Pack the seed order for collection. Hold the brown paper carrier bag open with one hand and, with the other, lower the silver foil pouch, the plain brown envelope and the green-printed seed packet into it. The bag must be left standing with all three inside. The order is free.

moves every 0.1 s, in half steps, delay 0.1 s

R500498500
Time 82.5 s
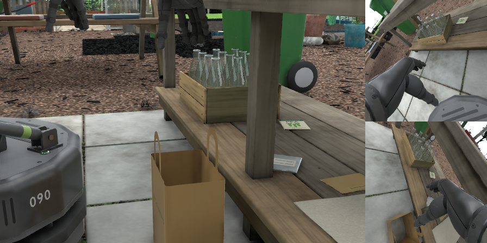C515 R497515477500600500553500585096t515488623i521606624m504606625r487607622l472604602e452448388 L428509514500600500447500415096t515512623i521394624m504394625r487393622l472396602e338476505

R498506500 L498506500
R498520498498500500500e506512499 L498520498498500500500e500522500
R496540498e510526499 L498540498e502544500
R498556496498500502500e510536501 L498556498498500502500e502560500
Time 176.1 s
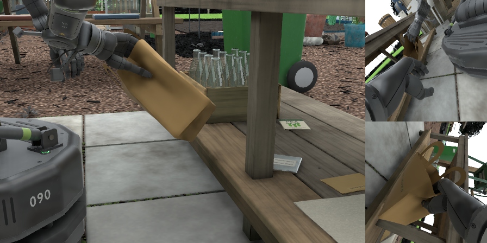C515 R480535490586550500500500600000t516543623i522557626m504553624r488553620l476551606e466476400 L411549564521594473442534574044t515483624i521424625m504424625r488423622l472422609e354444599

hold
hold
hold
hold
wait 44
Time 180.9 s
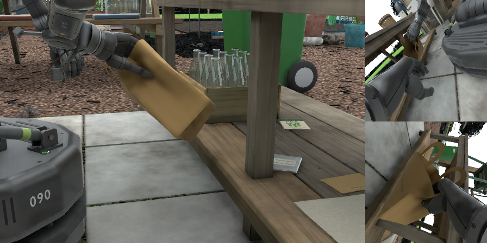C515 R480535490586550500500500600000t516543623i522557626m504553624r488553620l476551606e466476400 L411549564521594473442534574044t515483624i521424625m504424625r488423622l472422609e354444599

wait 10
R502498500502500498500
R517500506505498493500
R534502512511494487500
R557506522518490480500
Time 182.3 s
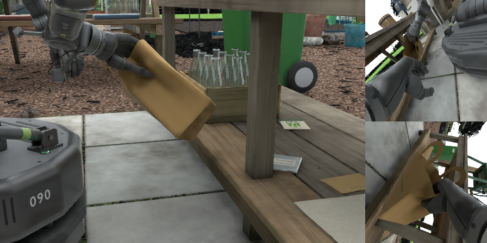C515 R481535490587549501500499600000t516543623i522557626m504553624r488553620l476551606e466476400 L411549564521594473442534574044t515483624i521424625m504424625r488423622l472422609e354444599

R574508528524488477500
R588508534524488479500
R597508540521490486500
R601506543515494492500
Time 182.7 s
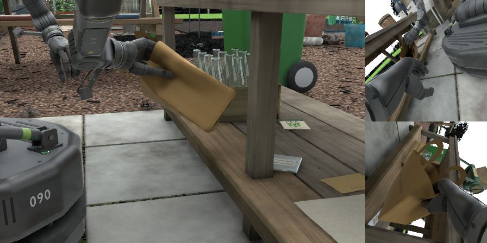C515 R495537496593535513492486599000t516543623i522557626m504553624r488553620l476551606e473477404 L411549564521594473442534574044t515483624i521424625m504424625r488423622l472422609e354444599

R599506543512496501500
R597506541508496503500e550500535
R595504542509496505500
R587504537507498505500
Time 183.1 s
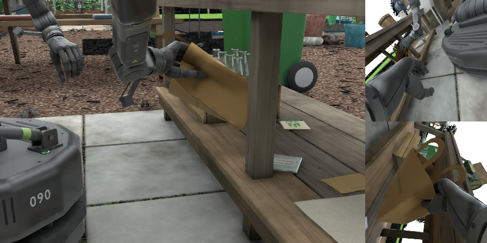C515 R515538505593532520487477596000t516543623i522557626m504553624r488553620l476551606e482478410 L411549564521594473442534574044t515483624i521424625m504424625r488423622l472422609e354444599

R572504530506498503500
R559502524504498502500
R544500519504498502500
R523498511
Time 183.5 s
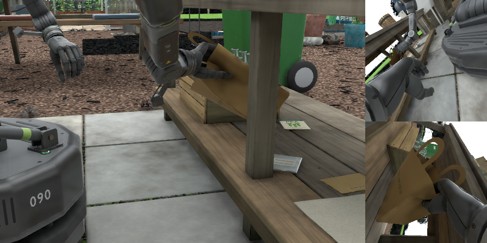C515 R531540511592533523486473595000t516544623i522557626m504553624r488553620l476551606e489479416 L411549564521594473442534574044t515483624i521424625m504424625r488423622l472422609e354444599

hold
R498498500
hold
hold
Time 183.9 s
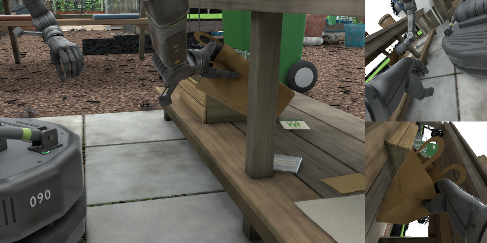C515 R534540513591533523486471595000t515544623i522557626m504553624r488553620l476551606e490479418 L411549564521594473442534574044t515483624i521424625m504424625r488423622l472422609e354444599

hold
hold
hold
R498496498
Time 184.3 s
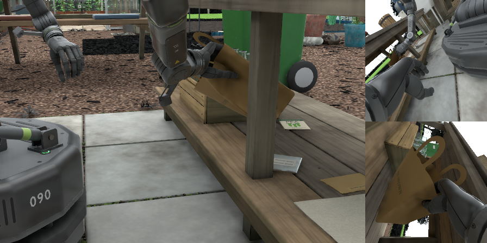C515 R534540513591533523486472595000t515544623i522557626m504554624r488553620l476551606e490479418 L411549564521594473442534574044t515483624i521424625m504424625r488423622l472422609e354444599

hold
hold
hold
R498498500
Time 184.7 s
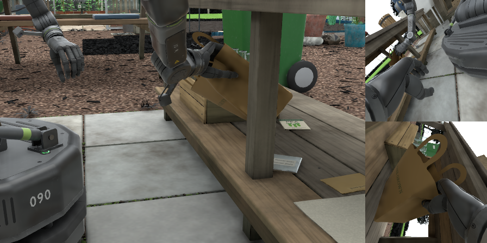C515 R534540513591533523486471595000t515543623i522557626m504554625r488553620l476551606e490479417 L411549564521594473442534574044t515483624i521424625m504424625r488423622l472422609e354444599

hold
hold
hold
hold
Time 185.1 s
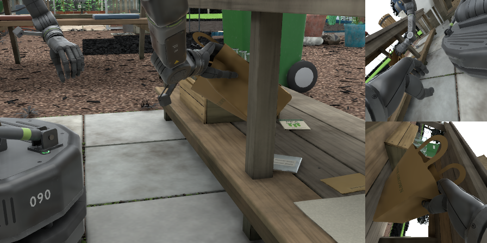C515 R533540513591533523486472595000t515543623i522557626m504554625r488553620l476551606e490479417 L411549564521594473442534574044t515483624i521424625m504424625r488423622l472422609e354444599

hold
hold
hold
hold
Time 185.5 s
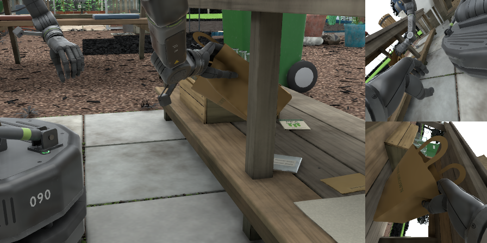C515 R533540513591533523486472595000t515543623i522557626m504554625r488553620l476551606e490479417 L411549564521594473442534574044t515483624i521424625m504424625r488423622l472422609e354444599

hold
hold
hold
hold
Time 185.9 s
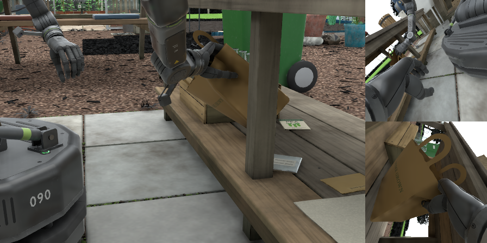C515 R533540513591533523486472595000t516543623i521556625m504554624r488553620l476551606e490479417 L411549564521594473442534574044t515483624i521424625m504424625r488423622l472422609e354444599

hold
hold
hold
hold
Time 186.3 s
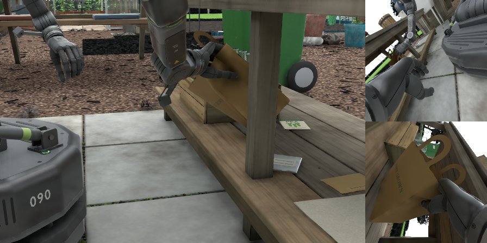C515 R533540513591533523486472595000t516543623i521556625m504553624r488553620l476551606e490479417 L411549564521594473442534574044t515483624i521424625m504424625r488423622l472422609e354444599

Ri500494498
hold
hold
Ri499494498
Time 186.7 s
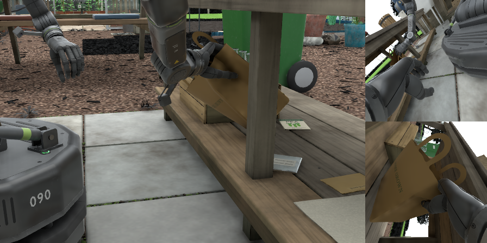C515 R533540513591533523486472595000t517543623i522555625m504553624r488553620l476551606e490479417 L411549564521594473442534574044t515483624i521424625m504424625r488423622l472422609e354444599

hold
hold
hold
hold
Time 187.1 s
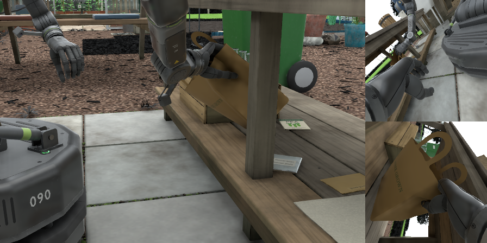C515 R533540513591533523486472595000t517543623i521555625m504553624r488553620l476551606e490479417 L411549564521594473442534574044t515483624i521424625m504424625r488423622l472422609e354444599

hold
hold
hold
hold
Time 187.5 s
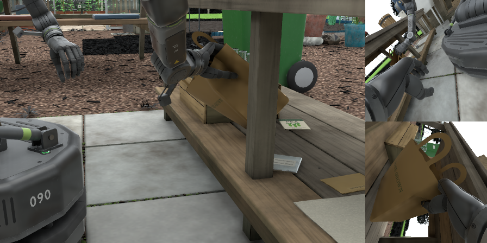C515 R533540513591533523486472595000t517543623i521555625m504553624r488553620l476551606e490479417 L411549564521594473442534574044t515483624i521424625m504424625r488423622l472422609e354444599

hold
hold
hold
hold
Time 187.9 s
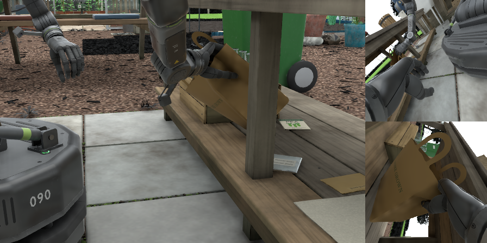C515 R533540513591533523486472595000t517543623i521555625m504553624r488553620l476551606e490479417 L411549564521594473442534574044t515483624i521424625m504424625r488423622l472422609e354444599

hold
hold
hold
hold
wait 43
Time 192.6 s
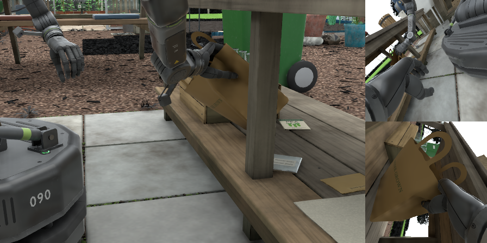C515 R533540513591533523486472595000t516542623i521554625m504553624r488553620l476551606e490479417 L411549564521594473442534574044t515483624i521424625m504424625r488423622l472422609e354444599

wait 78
Re477512494
Re450526487
Re432536485
R500496500e429536492
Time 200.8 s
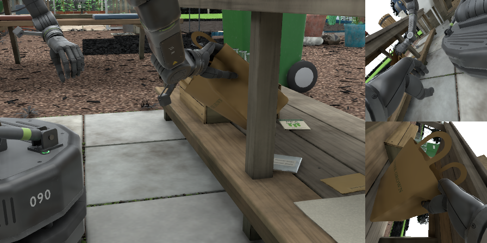C515 R533540513591533523486472595000t516542623i521554625m504553624r488553620l476551606e485481416 L411549564521594473442534574044t515483624i521424625m504424625r488423622l472422609e354444599

Re427536498
Re428534504
Re430532508
Re437528513
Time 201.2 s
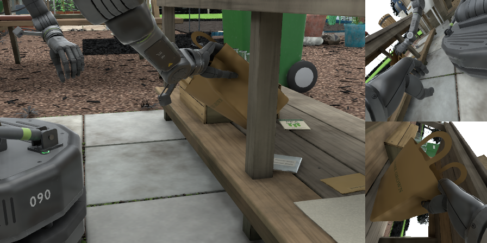C515 R534540513591533523486472595000t516542623i521555625m504553624r488553620l476551606e471488415 L411549564521594473442534574044t515483624i521424625m504424625r488423622l472422609e354444599

Re441526517
Re450522518
R500498498e467514512
Re487506506
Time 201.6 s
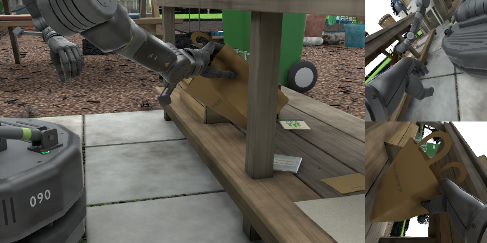C515 R534540513591533523486472595000t516542623i521554625m504553624r488553620l476551606e459493418 L411549564521594473442534574044t515483624i521424625m504424625r488423622l472422609e354444598

hold
hold
R502496502
R515494510502502500500
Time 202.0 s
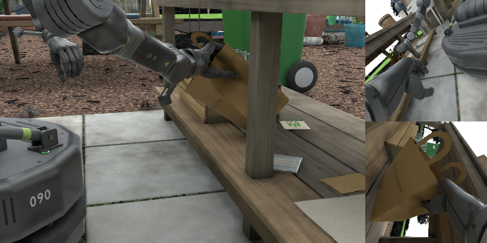C515 R534540513591533523486472595000t516542623i521554625m504553624r488553620l476551606e457494419 L411549564521594473442534574044t515483624i521424625m504424625r488423622l472422609e354444599

R534492520504506498500
R558488532504508498500
R573488538504510498500
R583488543506510497500
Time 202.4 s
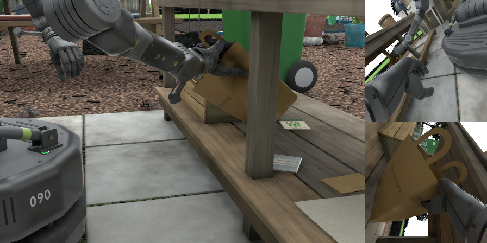C515 R542538517593532520490470595000t516542623i521554625m504553624r488553620l476551606e459496424 L411549564521594473442534574044t515483624i521424625m504424625r488423622l472422609e354444599

R585494543506510499500
R589496540504508500500
R589500538504506502500
R589502536504504502500
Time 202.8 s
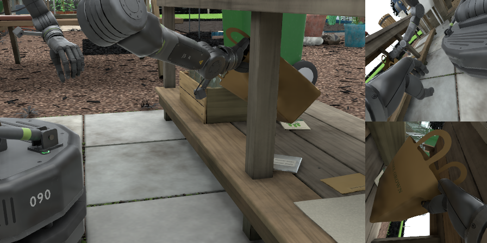C515 R560538526594530515495467594000t516542623i521554625m504553624r488553620l476551606e469499437 L411549564521594473442534574044t515483624i521424625m504424625r488423622l472422609e354444599

R586504535502504502500
R582504531502504502500
R572506528
R561504523
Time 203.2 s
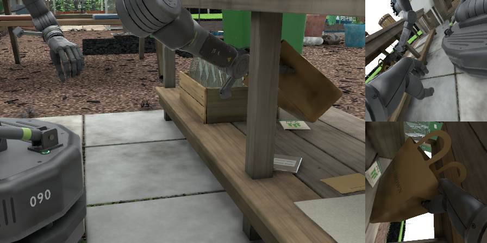C515 R577539532594531514498465594000t516542623i521554625m504553624r488553620l476551606e484496449 L411549564521594473442534574044t515483624i521424625m504424625r488423622l472422609e354444599

R550504519
R540502514
R529500511
R515498506
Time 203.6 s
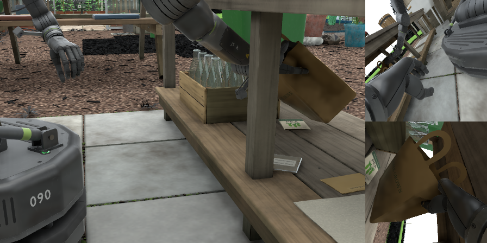C515 R587541536594531514498465594000t516542623i521554625m504553624r488553620l476551606e494490460 L411549564521594473442534574044t515483624i521424625m504424625r488423622l472422609e354444599

hold
hold
hold
hold
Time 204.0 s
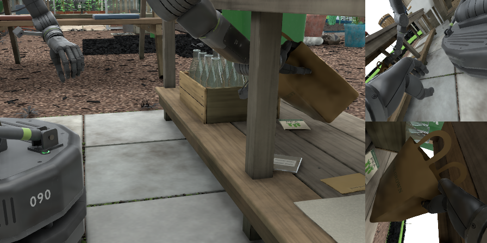C515 R588541536594531514498465594000t516542623i521554625m504553624r488553620l476551606e496489463 L411549564521594473442534574044t515483624i521424625m504424625r488423622l472422609e354444599

hold
hold
hold
hold
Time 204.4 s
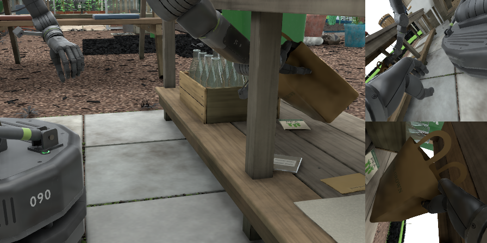C515 R588541536594531514498465594000t516542623i521554625m504553624r488553620l476551606e496489463 L411549564521594473442534574044t515483624i521424625m504424625r488423622l472422609e354444599

hold
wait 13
R498510498
R494522499
R488530499
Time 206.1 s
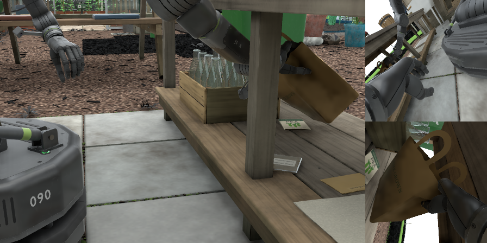C515 R588542536594531513498465594000t516542623i521554625m504553624r488553620l476551606e496489464 L411549564521594473442534574044t515483624i521424625m504424625r488423622l472422609e354444599

R486526500
R481526496
R475524497
R471524493
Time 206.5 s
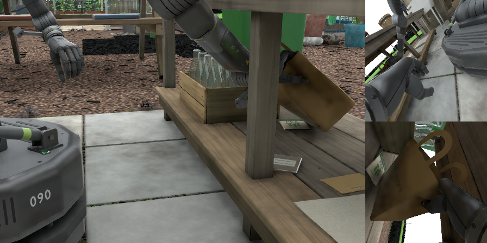C515 R586548536594531514498465594000t516542623i521554625m504553624r488553620l476551606e495489470 L411549564521594473442534574044t515483624i521424625m504424625r488423622l472422609e354444599

R469520493500498500500
R463518492500496500500
R459514494500494500500
R455508493500494500500
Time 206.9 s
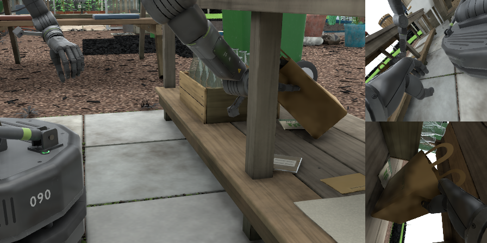C515 R580553535594531515497465594000t516542623i521554625m504553624r488553620l476551606e492491469 L411549564521594473442534574044t515483624i521424625m504424625r488423622l472422609e354444599

R453502491500492498500
R450500487500492498500
R448498488500492500500e484510447
R446496486500492500500
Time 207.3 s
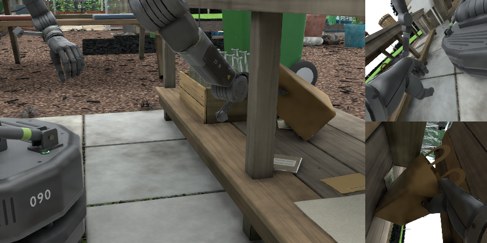C515 R571555534593531519492465593000t516542623i521554625m504553624r488553620l476551606e488494460 L411549564521594473442534574044t515483624i521424625m504424625r488423622l472422609e354444599

R446496484500492500500
R450496485502494500500
R454496487502494500500
R463496490
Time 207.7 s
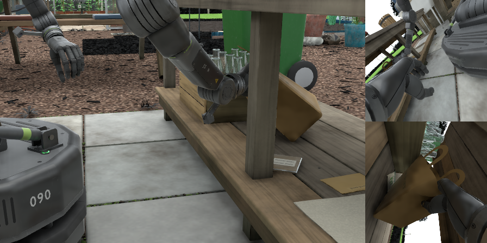C515 R560555531592531524488465593000t516542623i521554625m504553624r488553620l476551606e484496449 L411549564521594473442534574044t515483624i521424625m504424625r488423622l472422609e354444599

R473498491
R485496496500498500500
hold
hold
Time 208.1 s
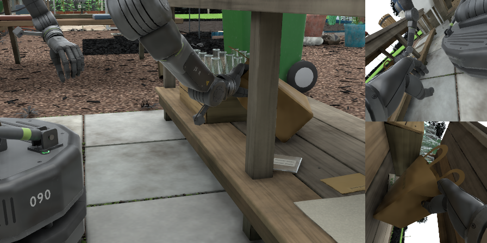C515 R555555530591531526486464592000t516542623i521554625m504553624r488553620l476551606e481497445 L411549564521594473442534574044t515483624i521424625m504424625r488423622l472422609e354444599

R500498500
hold
hold
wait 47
R492498499
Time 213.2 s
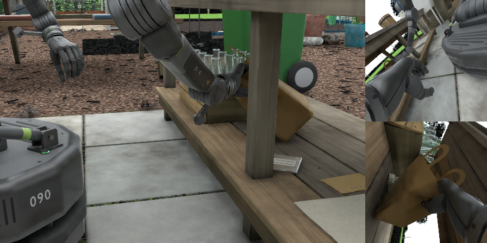C515 R555555530591531526486465592000t516542623i521554625m504553624r488553620l476551606e481497445 L411549564521594473442534574044t515483624i521424625m504424625r488423622l472422609e354444599

R484498500498500500500
R472500499496500498500
R464498498496500498500
R453498497496500498500
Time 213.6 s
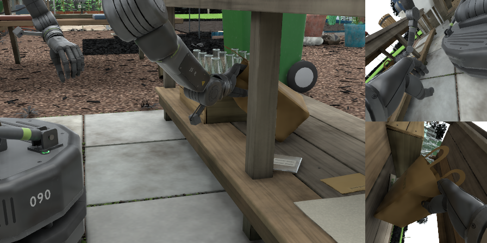C515 R551555530591531526485466593000t516542623i521554625m504553624r488553620l476551606e479497444 L411549564521594473442534574044t515483624i521424625m504424625r488423622l472422609e354444599

R449498496496500500500
R443500494496500500500
R443498490
R444498488498500500500
